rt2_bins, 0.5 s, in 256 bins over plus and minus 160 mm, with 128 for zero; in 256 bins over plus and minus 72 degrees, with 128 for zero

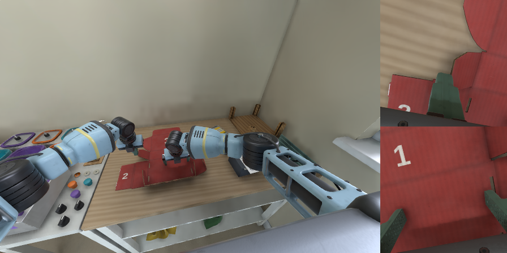R 543 -29 877, 25 0 -97, 1 -100 0, 110. L 606 183 921, 17 2 -98, 1 -100 -1, 0. Base. Camera 101 -16 1450, 78 -15 -61, -19 -98 0

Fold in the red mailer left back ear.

0 128 128 128 128 128 128 0 129 78 130 128 131 128 254 128 128 128
